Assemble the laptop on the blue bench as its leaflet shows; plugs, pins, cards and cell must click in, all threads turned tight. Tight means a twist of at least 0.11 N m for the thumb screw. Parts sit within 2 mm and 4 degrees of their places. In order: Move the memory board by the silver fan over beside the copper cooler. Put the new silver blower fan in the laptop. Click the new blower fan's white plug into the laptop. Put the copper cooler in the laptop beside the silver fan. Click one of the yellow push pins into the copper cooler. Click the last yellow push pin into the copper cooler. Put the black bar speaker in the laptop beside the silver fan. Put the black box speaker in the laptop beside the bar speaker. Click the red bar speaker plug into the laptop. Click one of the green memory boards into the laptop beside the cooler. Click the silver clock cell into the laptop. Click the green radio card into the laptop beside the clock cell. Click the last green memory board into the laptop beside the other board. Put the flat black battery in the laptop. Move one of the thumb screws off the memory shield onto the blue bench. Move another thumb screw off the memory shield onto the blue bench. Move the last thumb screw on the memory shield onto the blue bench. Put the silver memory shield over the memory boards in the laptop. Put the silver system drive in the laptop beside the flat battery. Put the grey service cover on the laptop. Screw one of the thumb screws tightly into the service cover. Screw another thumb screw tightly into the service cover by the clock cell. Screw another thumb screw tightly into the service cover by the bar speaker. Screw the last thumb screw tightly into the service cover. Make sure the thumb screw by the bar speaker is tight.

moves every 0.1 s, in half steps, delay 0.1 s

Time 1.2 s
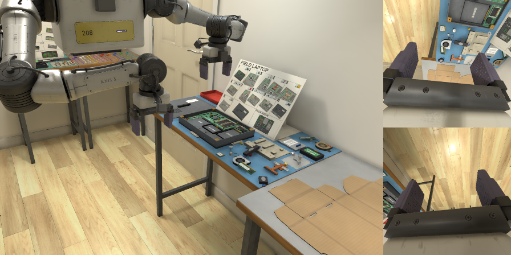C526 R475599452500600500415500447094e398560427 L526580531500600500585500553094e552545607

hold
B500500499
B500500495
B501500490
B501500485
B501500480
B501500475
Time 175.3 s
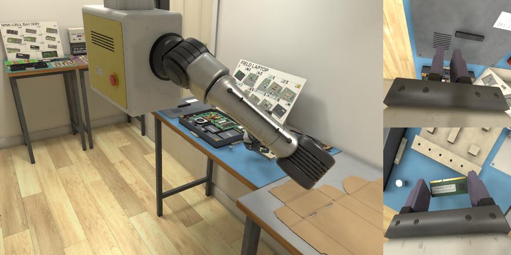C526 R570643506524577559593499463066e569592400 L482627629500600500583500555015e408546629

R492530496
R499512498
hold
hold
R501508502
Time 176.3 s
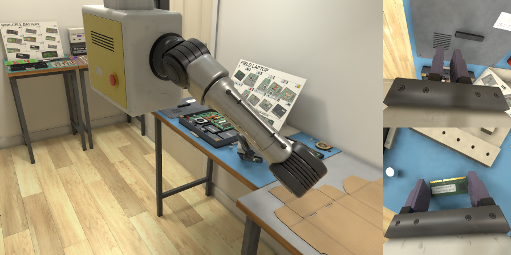C526 R566652505523577559593500463066e566596399 L482627630500600500583500555015e408546629

hold
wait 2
R501502497
hold
hold
R501502497500500500512
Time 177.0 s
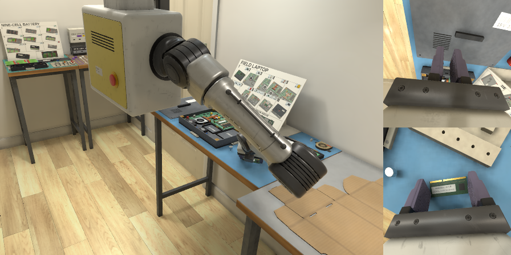C526 R566652505523577560593500463066e566596399 L482627630500600500583500555015e408546629

hold
hold
hold
hold
hold
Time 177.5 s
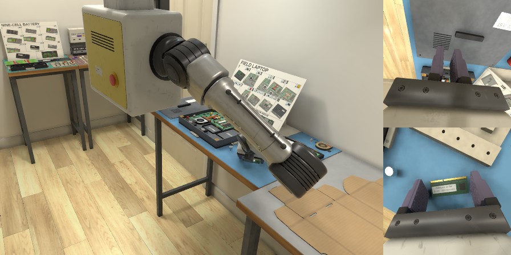C526 R566652504523577560593500464078e566596398 L482627630500600500583500555015e408546629

hold
hold
R503496501
R503488501
R501482502489500504500
R501482504466500512500
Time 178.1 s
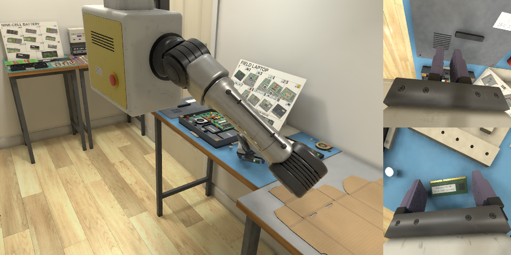C526 R566651504523577560593500463078e566595398 L483627630500600500583500555015e408546629

R502484506448500521500
R502488506437500525500
R499492503435500525500
R498494501440500523500
R498494501457500517500
